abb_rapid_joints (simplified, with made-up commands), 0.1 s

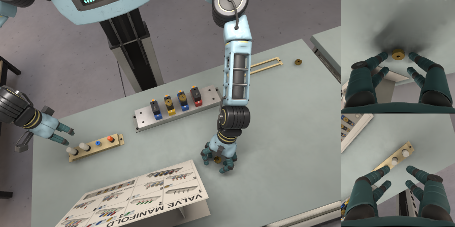R joints 45 69 -55 116 -106 90 -10, 413 -300 170, 0 0 -100, -61 -79 0, 33, tips 18 -24 131, 19 25 131, -19 25 131, -19 -24 131. L joints 69 23 -105 45 -72 37 56, 637 170 25, 30 -31 -90, 73 68 1, 41, tips 19 29 131, 19 -29 131, -19 -29 131, -19 29 131. Torso joints 844. Base. Camera 765 67 763, -45 1 -89, 29 95 -14
T_ROB_R: MoveAbsJ [45.3,69.0,-54.6,116.2,-106.4,89.9,-9.9], v10, fine, tool0;
T_ROB_R: g_MoveTo 32.9;
T_ROB_R: Set_thumb [18.3,-24.5,131.3];
T_ROB_R: Set_index [18.6,24.7,131.1];
T_ROB_R: Set_middle [-18.6,24.7,131.3];
T_ROB_R: Set_ring [-18.6,-23.9,130.7];
T_ROB_L: MoveAbsJ [69.3,23.4,-104.7,45.1,-72.0,37.2,55.9], v10, fine, tool0;
T_ROB_L: g_MoveTo 41.4;
T_ROB_L: Set_thumb [18.8,28.9,130.9];
T_ROB_L: Set_index [18.6,-28.7,131.2];
T_ROB_L: Set_middle [-18.6,-28.9,131.1];
T_ROB_L: Set_ring [-18.6,28.6,131.1];
Set_torso [844.4];
Set_base [0.0,0.0,0.0];

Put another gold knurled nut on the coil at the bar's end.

T_ROB_R: Set_index [18.6,23.9,131.4];
T_ROB_R: Set_middle [-18.6,24.6,131.4];
T_ROB_R: Set_ring [-18.6,-23.8,130.6];
T_ROB_L: MoveAbsJ [69.3,23.5,-104.7,45.2,-72.0,37.2,56.0], v10, fine, tool0;
T_ROB_L: g_MoveTo 42.2;
T_ROB_L: Set_thumb [18.8,29.1,130.9];
T_ROB_L: Set_index [18.6,-29.4,131.2];
T_ROB_L: Set_middle [-18.6,-28.8,131.1];
T_ROB_L: Set_ring [-18.6,28.9,131.1];
Set_base [0.0,-0.1,0.0];
